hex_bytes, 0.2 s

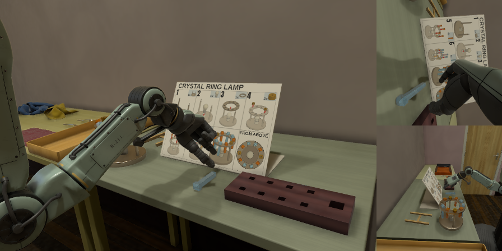R 36 320 727, 60 79 -11, 17 0 99, 41, tips 19 16 149, 19 99 150, 8 53 90, -13 48 80. Base. Camera 397, -3 29 96, 100 9 0

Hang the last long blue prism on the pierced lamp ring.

7F57E47F36EE7B16A1C027FF8438007FF7A6800800800800800800800800800800
